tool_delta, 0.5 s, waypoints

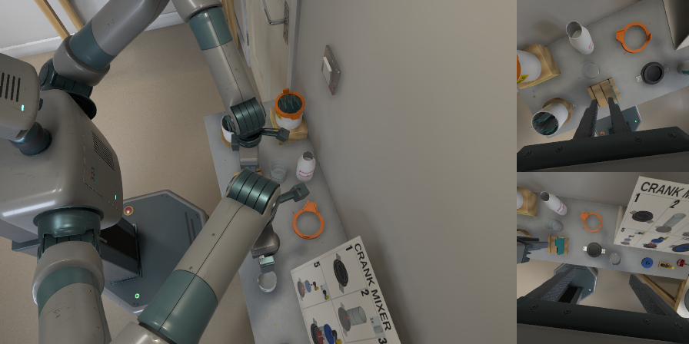R -26 764 190, 0 100 0, 24 0 -97, 128. L -50 915 438, -1 100 0, 1 0 -100, 26. Camera 1062, -3 91 42, 100 3 0

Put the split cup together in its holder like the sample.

R500499500 L515531515500501472500
